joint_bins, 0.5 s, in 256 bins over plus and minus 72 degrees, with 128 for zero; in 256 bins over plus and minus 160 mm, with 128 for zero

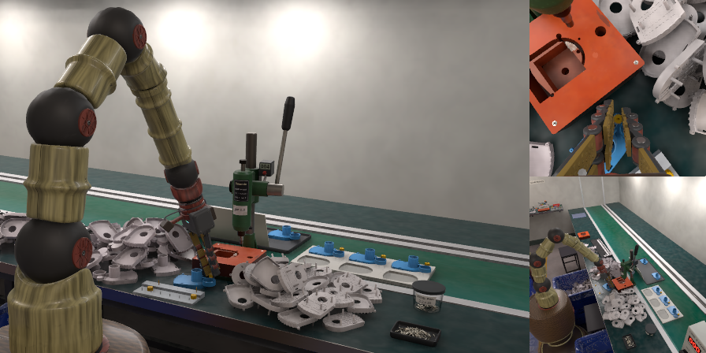R joints -6 8 30 107 -31 23 64, 581 0 46, 27 -17 -95, -52 -86 1, 11. Torso joints 72. Base. Camera -725 -763 596, 89 42 -20, 43 -90 3

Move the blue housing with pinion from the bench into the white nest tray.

128 128 128 128 128 128 128 51 128 128 128 128
